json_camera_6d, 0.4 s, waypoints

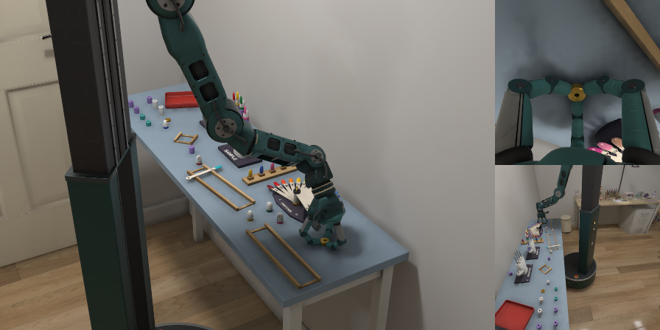R 207 213 1796, 1 86 51, -61 -40 69, 20, tips 0 -19 135, 16 9 135, -16 9 136. Base. Camera 1870, -1 -86 -50
{"arm": {"position": [0.207, 0.213, 1.796], "rotation": [-0.794, 0.313, -0.521, -0.607, -0.397, 0.688], "gripper": 0.020, "thumb": [0.000, -0.019, 0.135], "index": [0.016, 0.009, 0.135], "middle": [-0.016, 0.009, 0.136]}, "base": [0.000, 0.000, 0.000]}

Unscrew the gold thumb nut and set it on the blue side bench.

{"arm": {"position": [0.207, 0.215, 1.797], "rotation": [-0.794, 0.312, -0.521, -0.607, -0.397, 0.688], "gripper": 0.024, "thumb": [0.000, -0.021, 0.135], "index": [0.017, 0.010, 0.136], "middle": [-0.017, 0.010, 0.136]}, "base": [0.000, 0.000, 0.000]}
